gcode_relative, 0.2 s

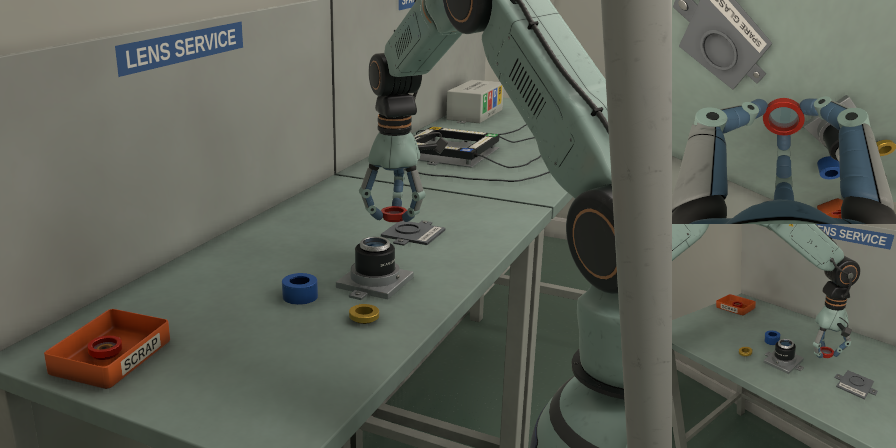R 450 -359 86, 1 -1 -100, -28 96 -1, 42, tips 0 -30 146, 25 14 146, -25 14 146. Base. Camera -167 901 590, 47 -81 -35, -87 -50 -2

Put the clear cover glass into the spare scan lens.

G91 G1 X-9.1 Y42.6 Z11.5 A0.1 B0.0 C7.3 S27.4
